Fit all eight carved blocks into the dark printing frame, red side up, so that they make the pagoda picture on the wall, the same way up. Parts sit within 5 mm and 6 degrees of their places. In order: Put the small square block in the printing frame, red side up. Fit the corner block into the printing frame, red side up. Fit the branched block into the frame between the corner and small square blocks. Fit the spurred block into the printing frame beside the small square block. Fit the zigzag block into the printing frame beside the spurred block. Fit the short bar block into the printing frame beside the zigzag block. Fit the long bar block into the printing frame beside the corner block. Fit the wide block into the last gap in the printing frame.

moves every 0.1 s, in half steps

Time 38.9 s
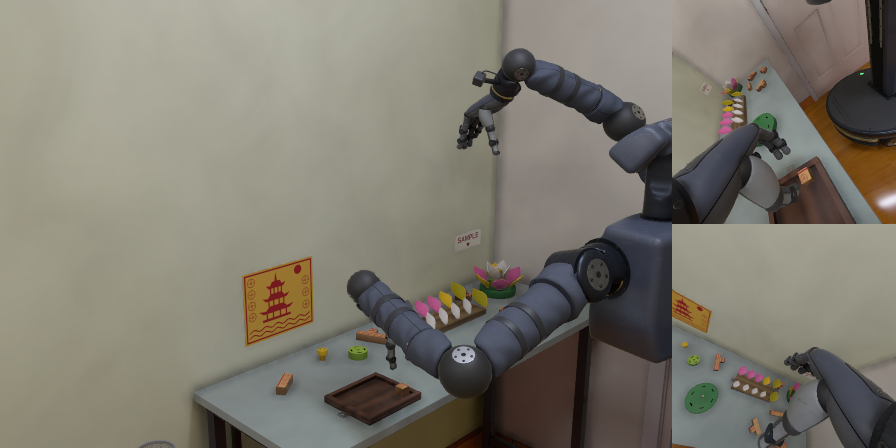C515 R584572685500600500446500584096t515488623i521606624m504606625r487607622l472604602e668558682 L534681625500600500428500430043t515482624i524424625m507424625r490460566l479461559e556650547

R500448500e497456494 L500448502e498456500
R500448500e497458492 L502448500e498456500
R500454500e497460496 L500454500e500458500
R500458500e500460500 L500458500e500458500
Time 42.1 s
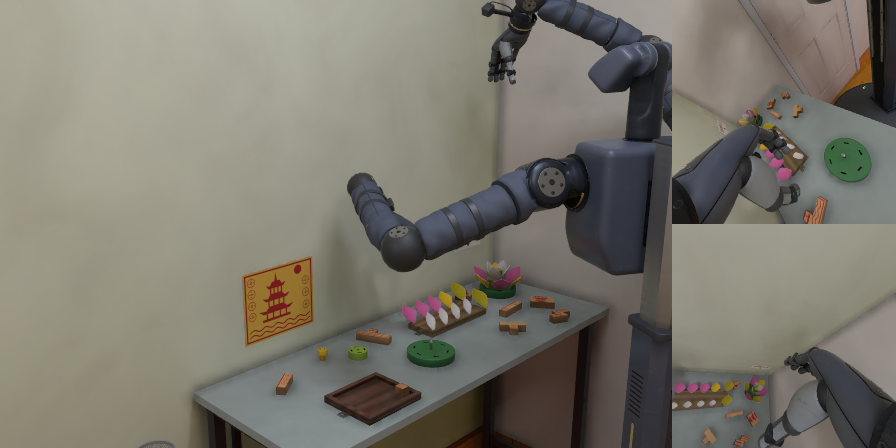C515 R607536733500600500478500598096t515488623i521606624m504606625r487607622l472604602e686521700 L540645694500600500409500459043t515482624i524424625m507424625r490460566l479461559e533614612

R499496492 L499498494
R497496490 L499498492
L499498492
hold
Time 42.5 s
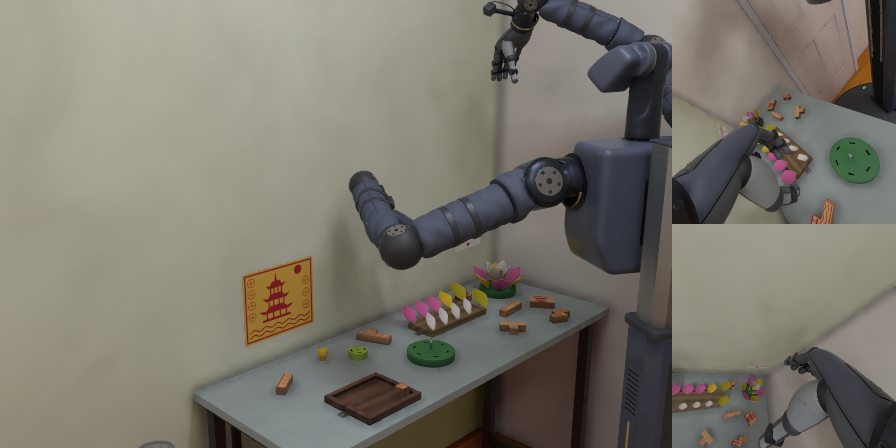C515 R608535733500600500479500598096t515488623i521606624m504606625r487607622l472604602e686521701 L541645695500600500408500461044t515482624i524424625m507424625r490460566l479461559e532614615

hold
hold
R502500500
hold
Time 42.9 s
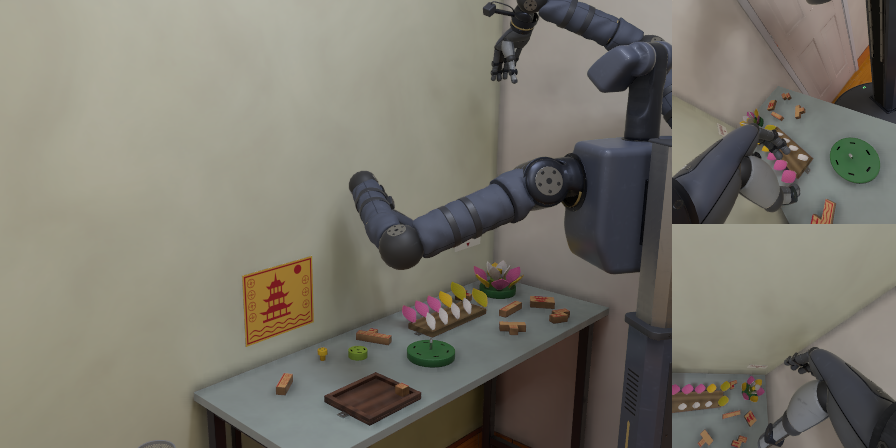C515 R608536734500600500480500598096t515488623i521606624m504606625r487607622l472604602e686521701 L541645696500600500408500461044t515482624i524424625m507424625r490460566l479461559e532614615

hold
hold
L520510515500498500500
L541522531500492500500
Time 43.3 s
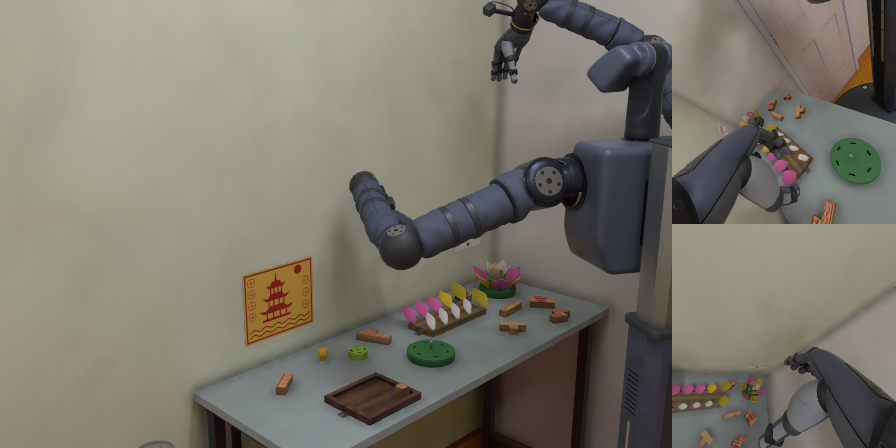C515 R608536734500600500479500598096t515488623i521606624m504606625r487607622l472604602e686521701 L542646697500600500408500460044t515482624i524424625m507424625r490460566l479461559e532614616

L561534546500476502500
L575542560500456502500
L582544569500438500500
L581544574502424500500
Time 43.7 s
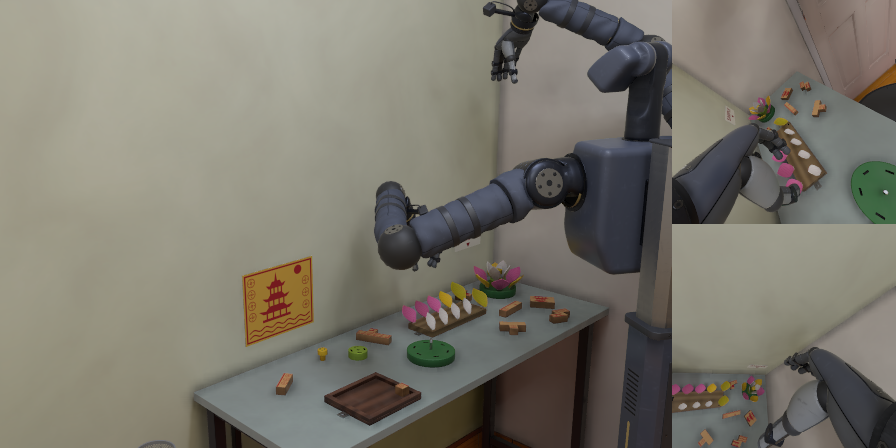C515 R608535734500600500480500598096t515488623i521606624m504606625r487607622l472604602e686521701 L557655709499600498424499435044t515482624i524424625m507424625r490460566l479461559e532615618

L579542576502418500500e517556532
L576540580504416499500e538600553
L573538589504414499500e562624582
L572538599502412502500e586630609
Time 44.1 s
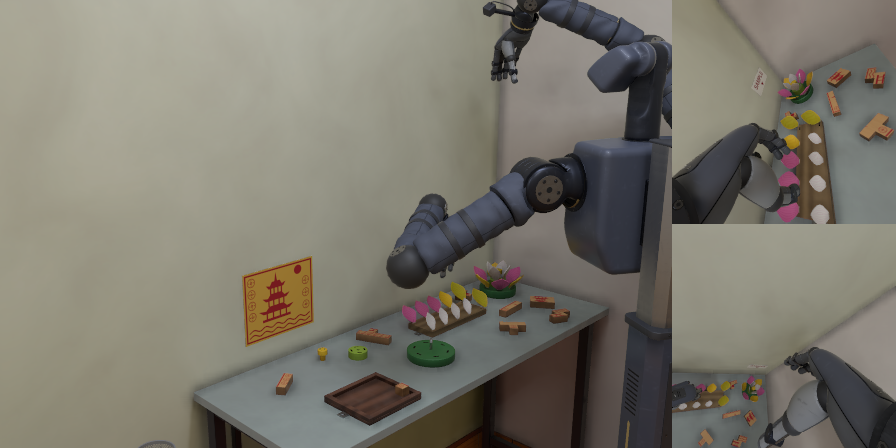C515 R608535733500600500479500598096t515488623i521606624m504606625r487607622l472604602e686521701 L573664725500600498475499403044t515482624i524424625m507424625r490460566l479461559e539632630

L567534608502408502500e609620630
L558528615502406502500
L549524619502406502500
L539520622502408502500
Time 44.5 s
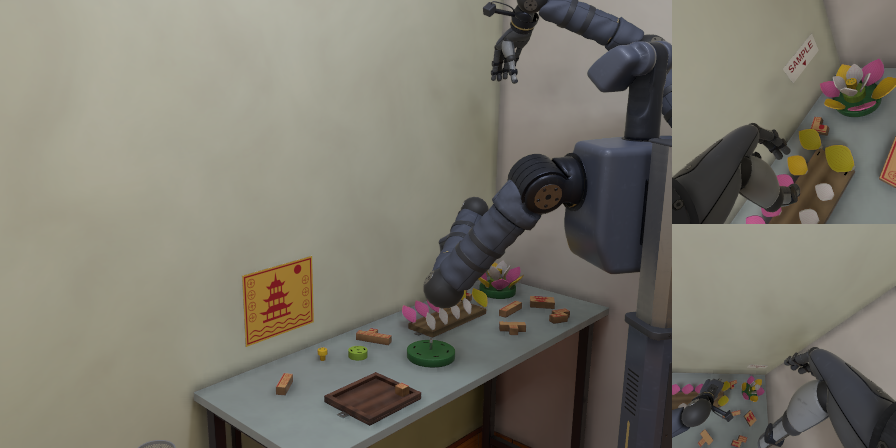C515 R608535734500600500480500598096t515488623i521606624m504606625r487607622l472604602e687521701 L585671749501600499542499409044t515482624i524424625m507424625r490460566l479461559e564653659

L531520623502414502500
L529524621500426502500e601470632
L527538607500444502500e580458610
L521556592500466502500
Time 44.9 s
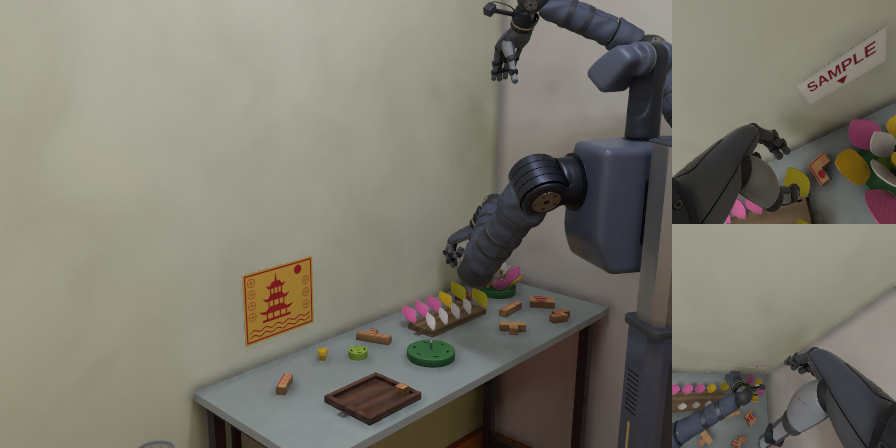C515 R609536734500600500480500598096t515488623i521606624m504606625r487607622l472604602e687521701 L592677775501600500582499443044t515482624i524424625m507424625r490460566l479461559e586649686

L513566563500484502500
L506562527
L501548504502498500500
L500528498
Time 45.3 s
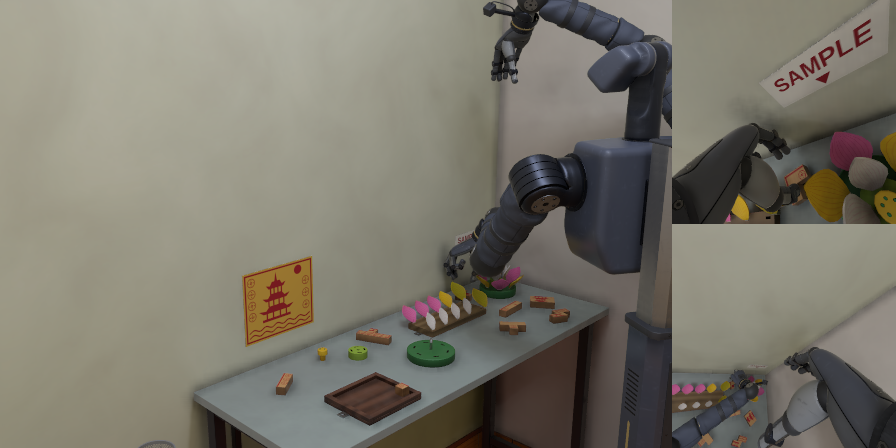C515 R609536734500600500480500598096t515488623i521606624m504606625r487607622l472604602e686522700 L594688783500600499586500449044t515482624i524424625m507424625r490460566l479461559e594646692

L500510500
L500504500
hold
hold
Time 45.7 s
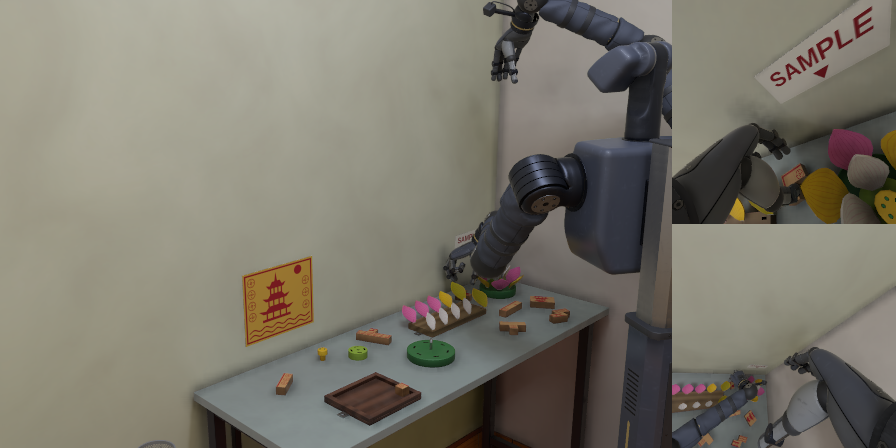C515 R608536734500600500479500598096t515488623i521606624m504606625r487607622l472604602e686522700 L594691783500600500586500449044t515482624i524424625m507424625r490460566l479461559e594646691

hold
L500518502500498500500t500495500i500505500m500505500
L501534504500496500500
L501538504t500495500i500505500m500505500
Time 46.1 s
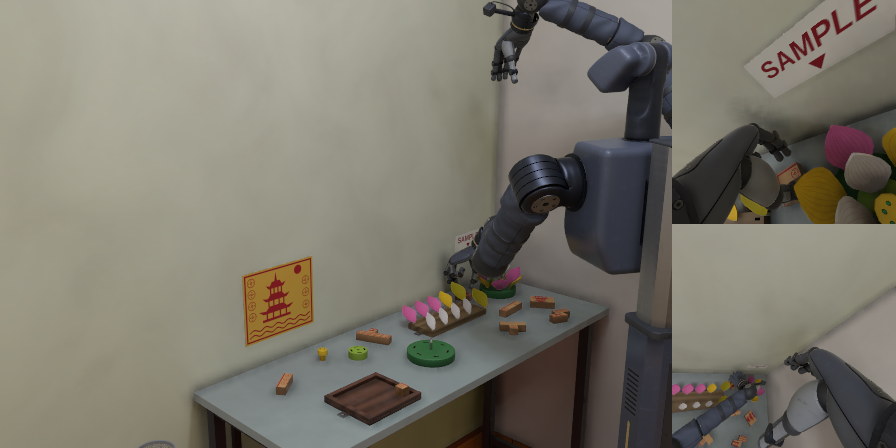C515 R608536734500600500479500598096t515488623i521606624m504606625r487607622l472604602e686522701 L594695783500600500587500451037t515479624i524428625m507428625r490460566l479461559e595646692

L500530502t500496500i500505500m500505500
L502520500t500496500i500505500m500505500
L502512498t500496500i500505500m500505500
Lt500496500i500505500m500505500
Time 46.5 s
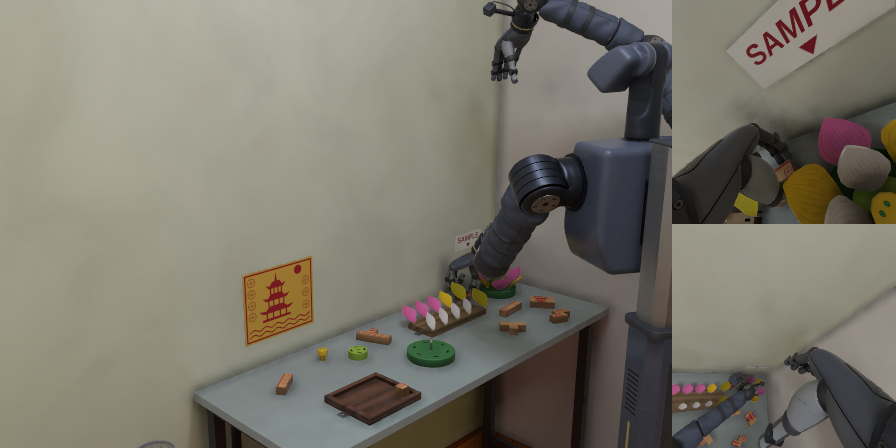C515 R608536734500600500480500598096t515488623i521606624m504606625r487607622l472604602e686522701 L594699783500600500587500451026t515475624i524434625m506433625r490460566l479461559e596646692

Lt500495500i500505500m500505500
Lt500495500i500506500m500505500
Lt500500499i500504500m500501500
Lt501493498i499503499m500503499
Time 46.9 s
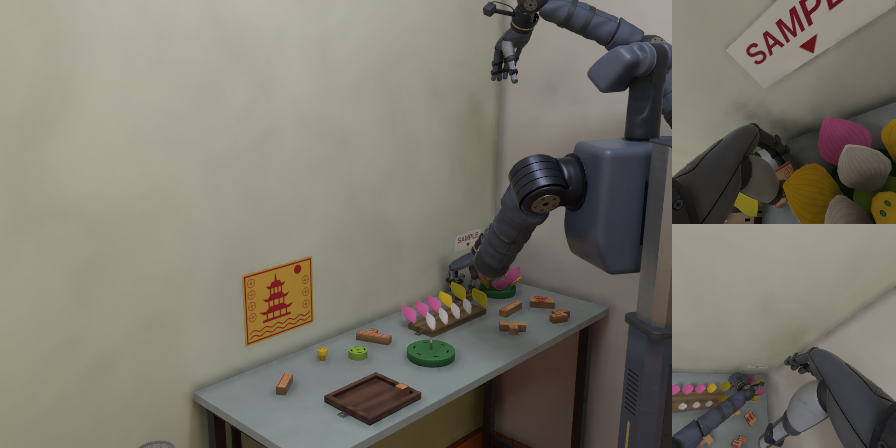C515 R608536734500600500479500598096t515488623i521606624m504606625r487607622l472604602e686522701 L594700783500600500587500451021t515474625i524438626m507437626r490460566l479461559e596646692

L500498500t501486496i499505498m499505497r500500497l500500498
L500490502t502481494i499507497m499508496l501500497
L500480502t502482495i499508497r500500497
L500468502i499509497m500508497r500500497l501499497
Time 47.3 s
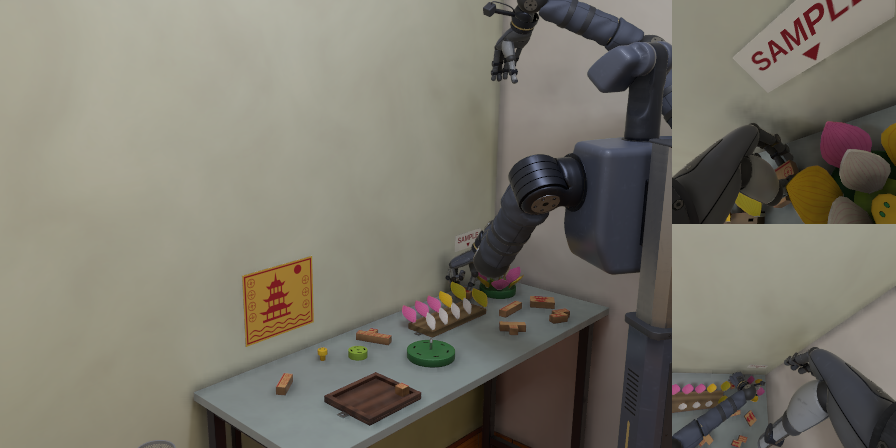C515 R608536734500600500479500598096t515488623i521606624m504606625r487607622l472604602e686522701 L594697783500600500587500451018t515471624i524438625m506438625r490460563l479461557e596646692

L500460502r500500497
L500454502l500500498
L500452500r500500497l500500498
L500454498
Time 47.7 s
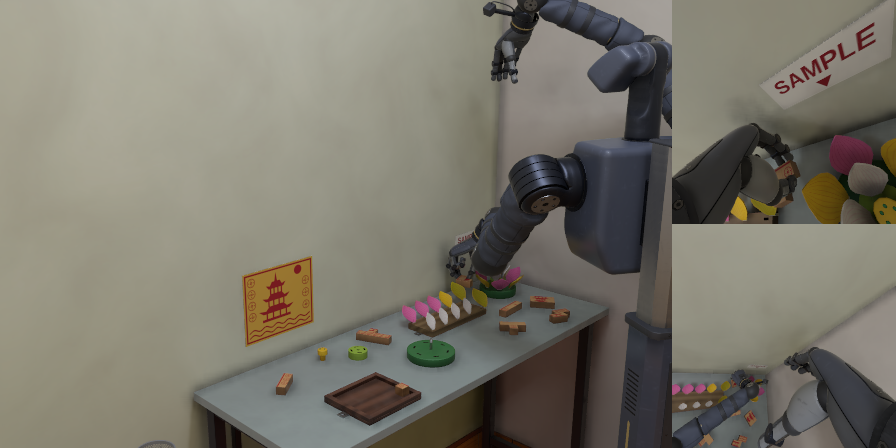C515 R608536734500600500479500598096t515488623i521606624m504606625r487607622l472604602e686522701 L594687784500600500587500451018t515471624i524438625m507438625r490460559l479461554e595645693

L499456494r500499497l500499498e486494502
L494456485
L485458468500504500500
L471466437500510500500i498509497r499499499l500499499
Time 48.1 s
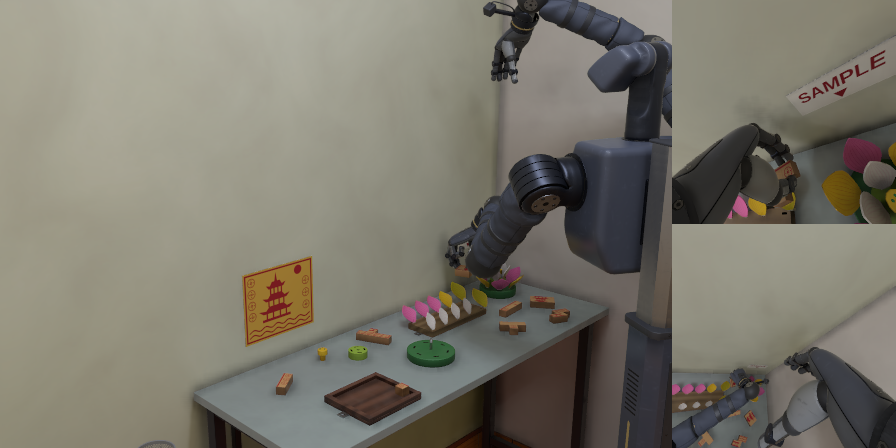C515 R609536734500600500480500598096t515488623i521606624m504606625r487607622l472604602e686521701 L592678779500600500586500449018t515471624i524438625m507438625r490459557l479460552e591646691

L458474411498516500500
L451486394498524500500
L448492386500534500500r500499499l500499499e409528383
L448498382500542500500e401512370
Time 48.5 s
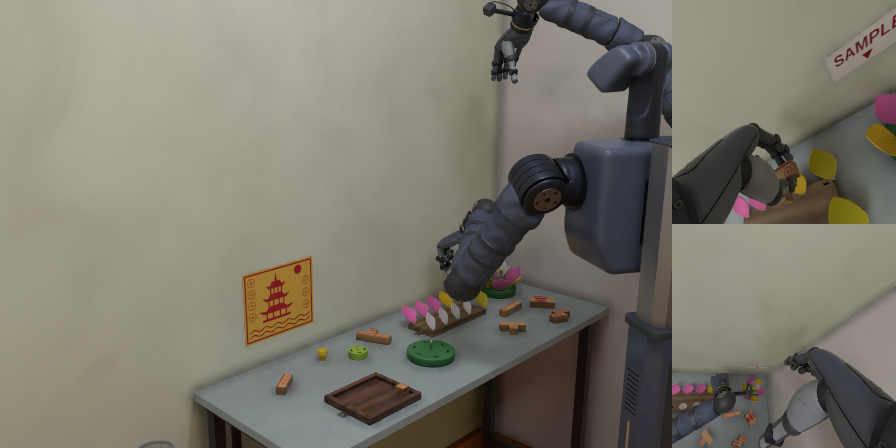C515 R608536734500600500479500598096t515488623i521606624m504606625r487607622l472604602e687521701 L581675756500600501574501432018t515471624i524438625m507438625r490458556l478458551e574654671

L446500382498548498500
L448502384498550498500
L448500384500550500500
L450500388500548500500
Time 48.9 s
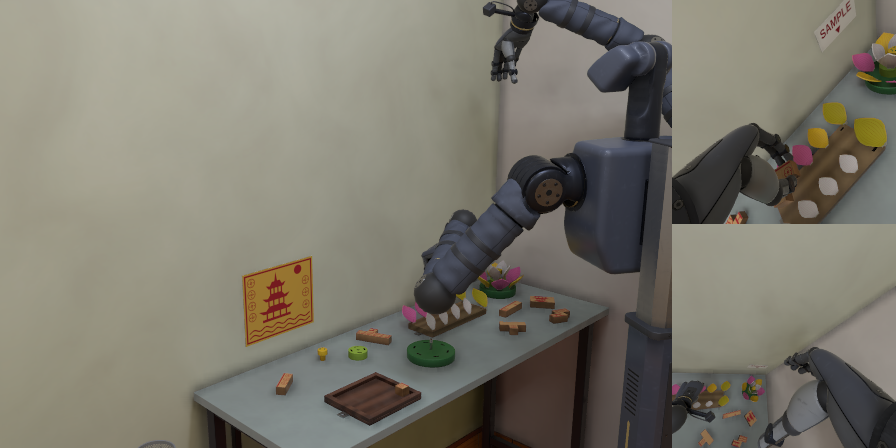C515 R608536734500600500479500598096t515488623i521606624m504606625r487607622l472604602e687521701 L570675734500600500548500413018t515471624i524438625m507438625r490458556l478458551e554649639

L451500394500546500500
L456500403498540500500
L464498414498536498500e459398395
L467500420498536498500e497434402
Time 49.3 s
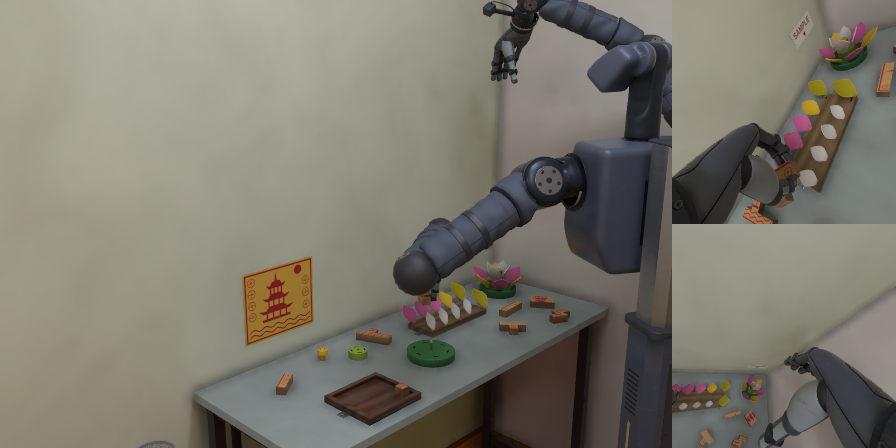C515 R608536733500600500479500598096t515488623i521606624m504606625r487607622l472604602e687521701 L560675710500600500515500401018t515471624i524438625m507438625r490458556l478458551e540627612

L462502414500538500500e532468395
L454502403500540500500e544470393
L451502396498542500500e537450404
L451500394498544502500e536446420
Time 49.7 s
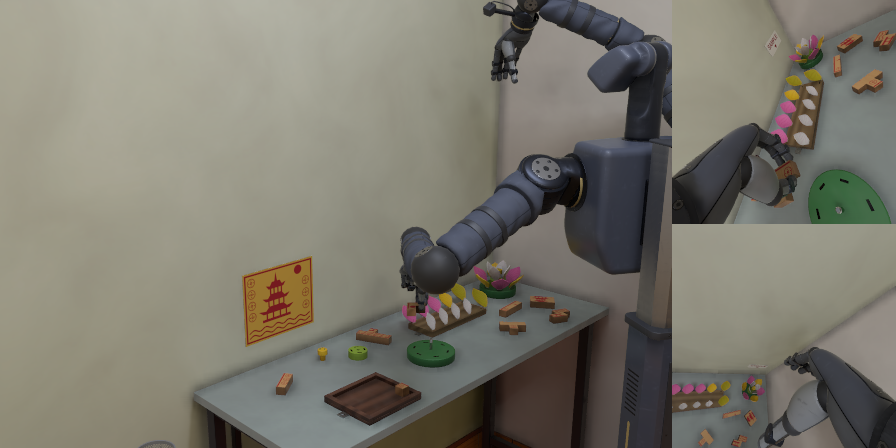C515 R608535733500600500479500598096t515488623i521606624m504606625r487607622l472604602e686522701 L551675690500600500485500401018t515471624i524438625m507438625r490458556l478458551e547618590

L449498394500546502500e553484432
L447498390500548500500e574536448
L448500384498550500500e577564471
L452502383498552500500e562566494
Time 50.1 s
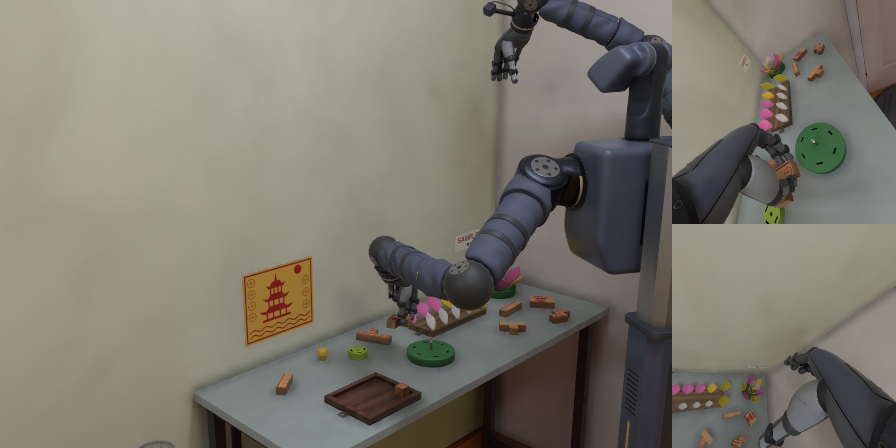C515 R608535733500600500479500598096t515488623i521606624m504606625r487607622l472604602e686522701 L539675665499600501452500412018t515471624i524438625m507438625r490458556l478458551e561622578

L452508383498548498500e545558506
L450514386498540498500e523526503
L453528391498532498500
L459546405498522498500
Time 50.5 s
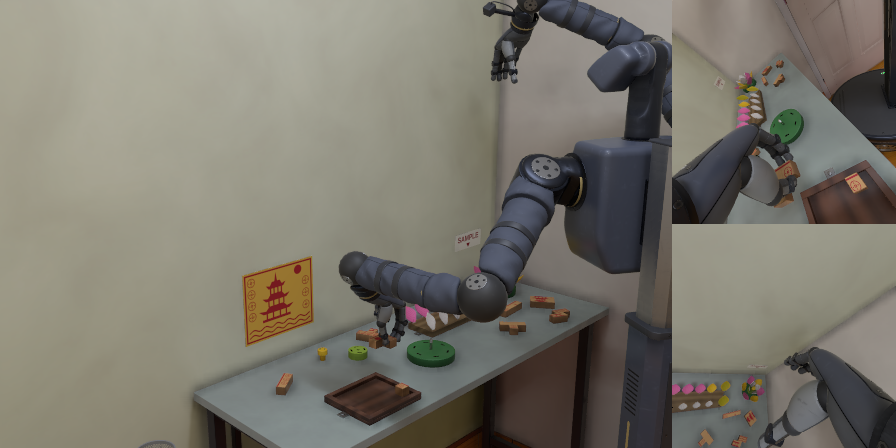C515 R608536734500600500479500598096t515488623i521606624m504606625r487607622l472604602e687521701 L528679642500600501430501428018t515471624i524438625m507438625r490458556l478458551e568628577

L470558427496514501500
L484558458
L494546483
L499528496
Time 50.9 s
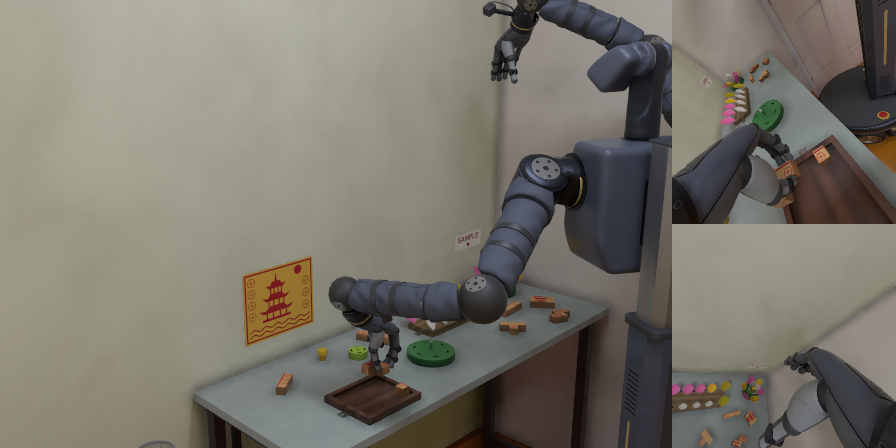C515 R608536734500600500479500598096t515488623i521606624m504606625r487607622l472604602e687521701 L524690634500600500427500431018t515471624i524438625m507438625r490458556l478458551e568629578

L502512500
L502504502
L500502502
hold
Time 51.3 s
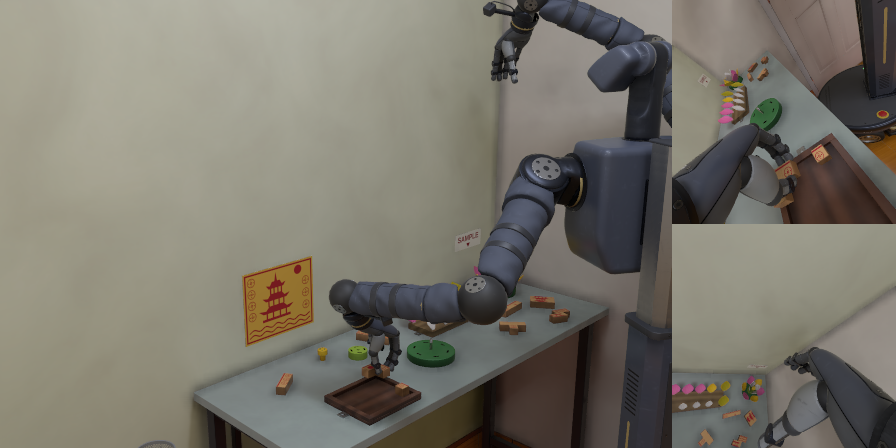C515 R608535733500600500480500598096t515488623i521606624m504606625r487607622l472604602e687521701 L524691634500600500427500431018t515471624i524438625m507438625r490458556l478458551e568630578

hold
hold
L502504502
L503510504500498500500
L503518504
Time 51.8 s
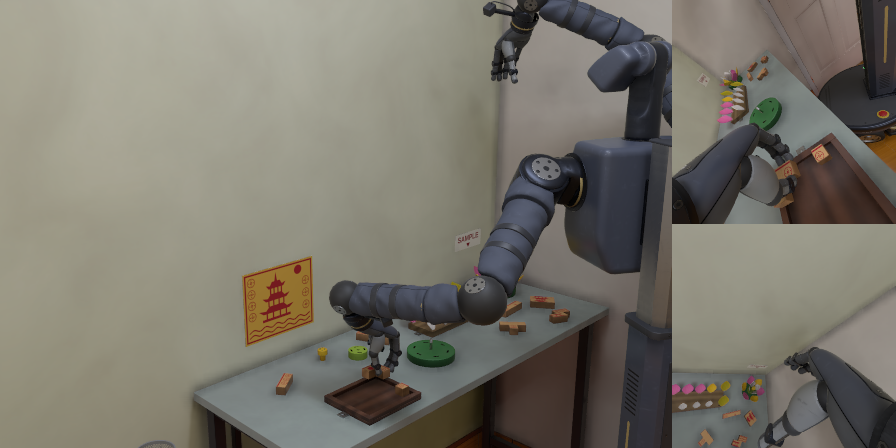C515 R608535734500600500479500598096t515488623i521606624m504606625r487607622l472604602e687521701 L525692634500600500427500431018t515471624i524438625m507438625r490458556l478458551e568630578

L502522502
L500522500
L500522500
L501514506
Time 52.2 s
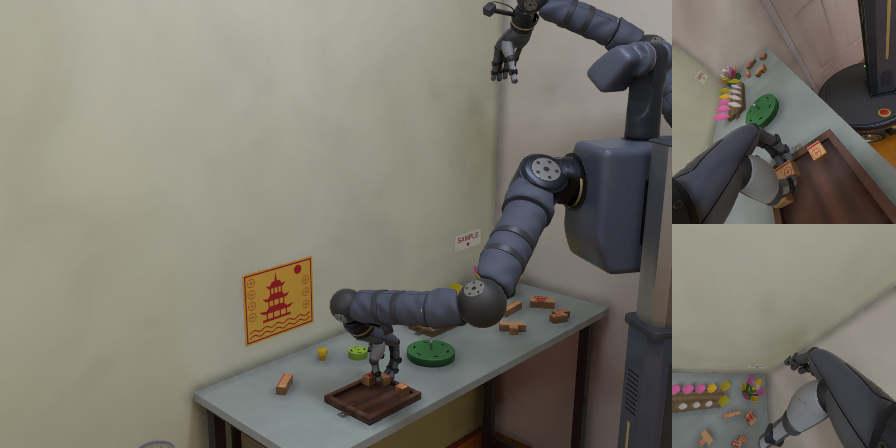C515 R608536734500600500479500598096t515488623i521606624m504606625r487607622l472604602e687521701 L525696635500600500428500431018t515471624i524438625m507438625r490458556l478458551e568632580

L501504510
L501498508
L501498504
hold
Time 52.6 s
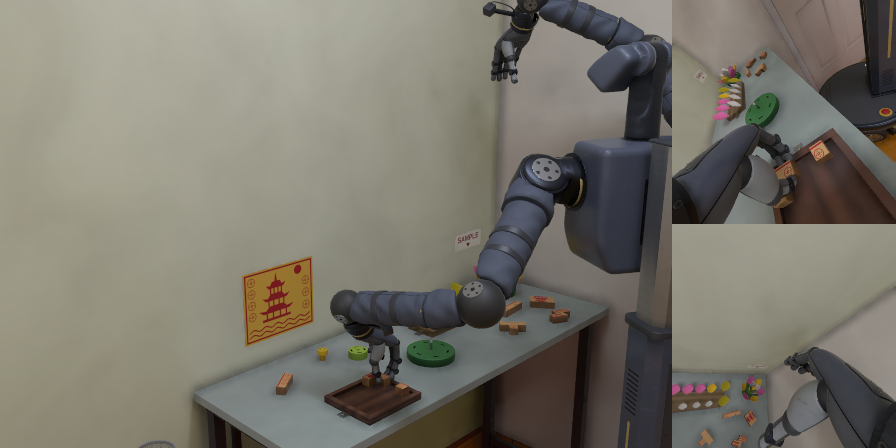C515 R608536734500600500479500598096t515488623i521606624m504606625r487607622l472604602e687521701 L525697636500600500428500431018t515471624i524438625m507438625r490458556l478458551e568632580

hold
L500500500t501487497i499507498m499506498r500499500
L500502500t500496499i500502499m500502499r500499500
Lt500501500i500499500m500499500r500501500
L500494502t500502500i500498500m500498500r500501500
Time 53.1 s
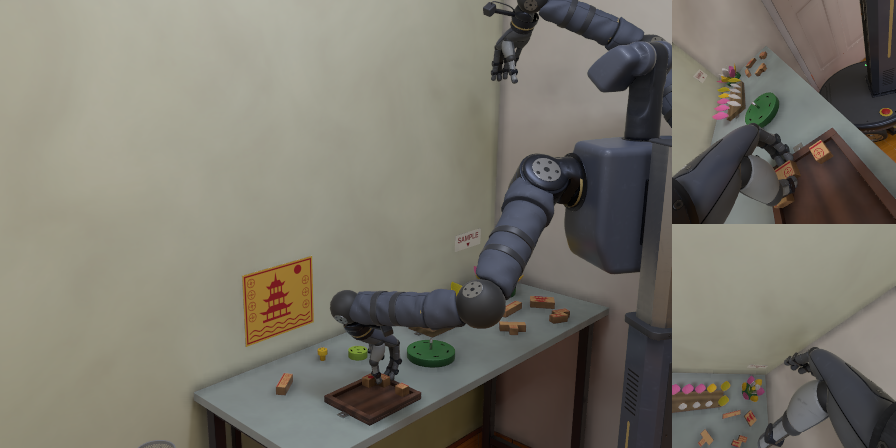C515 R608536734500600500479500598096t515488623i521606624m504606625r487607622l472604602e687521701 L525698636500600500428500431020t515472624i524438625m506437625r490457556l478458551e568632581

L500474502t500503500i500496500m500496500
L501450506t500504500i500496500m500496500
L503426522t500511500i500487500m500488500r500500503l500502504
L503412548500498500500t500518500i500480500m500481500r500501503l500501503
